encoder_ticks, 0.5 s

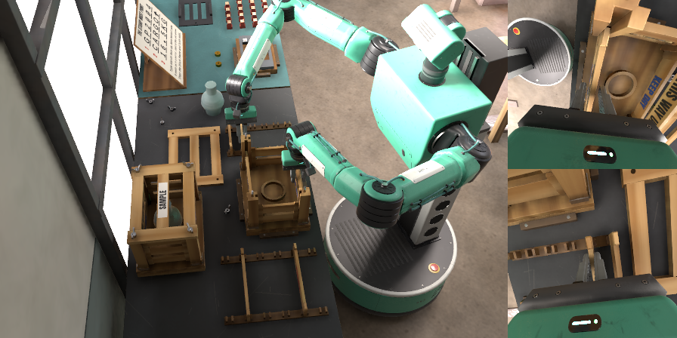R joints 109 59 -123 105 -72 54 -38, 576 -290 45, 9 33 -94, 97 -26 0, 8. L joints 108 19 -106 109 103 -75 -19, 485 4 116, 0 0 -100, 96 -26 0, 24. Torso joints 543. Base. Camera 980 956 1472, -21 -60 -77, -93 36 -2
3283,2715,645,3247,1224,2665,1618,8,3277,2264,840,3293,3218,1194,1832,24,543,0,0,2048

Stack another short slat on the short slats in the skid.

3319,2724,655,3260,1234,2697,1655,0,3314,2270,862,3288,3262,1168,1819,24,542,0,0,2048
